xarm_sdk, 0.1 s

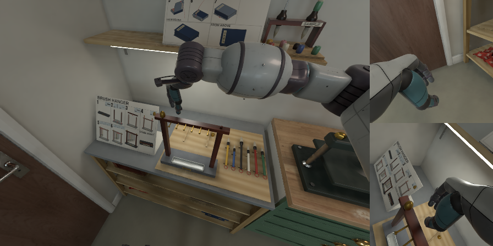R 627 20 1157, -3 -3 -100, 94 33 -4, 32, tips 21 32 154, 30 84 154, 6 85 155. L 215 324 365, 25 1 -97, -25 -97 -7, 40, tips 21 -27 153, 30 -88 154, 6 -88 155. Base. Camera 131 -3 1537, 72 -2 -70, -3 -100 0
right.set_servo_cartesian([626.5, 20.1, 1156.6, -178.0, 1.2, 109.1])
right.set_gripper_position(232)
right.move_thumb(21.1, 31.5, 153.6)
right.move_index(30.0, 84.2, 154.4)
right.move_middle(5.9, 84.5, 154.5)
left.set_servo_cartesian([215.0, 324.0, 365.0, -175.8, -14.1, -15.3])
left.set_gripper_position(289)
left.move_thumb(21.5, -27.4, 153.4)
left.move_index(29.7, -88.5, 154.4)
left.move_middle(6.0, -87.9, 154.9)
base.move(0.0, 0.0, 0.0)

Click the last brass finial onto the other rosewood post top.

right.set_servo_cartesian([650.0, -20.1, 1121.6, -177.1, 2.5, 102.1])
right.set_gripper_position(234)
right.move_thumb(21.3, 31.3, 153.6)
right.move_index(30.0, 84.3, 154.3)
right.move_middle(5.8, 84.3, 154.7)
left.set_servo_cartesian([214.9, 323.8, 364.9, -175.8, -14.1, -15.3])
left.set_gripper_position(288)
left.move_thumb(21.6, -27.3, 153.5)
left.move_index(29.7, -88.0, 154.6)
left.move_middle(5.9, -88.2, 154.5)
base.move(0.0, -0.1, 0.0)
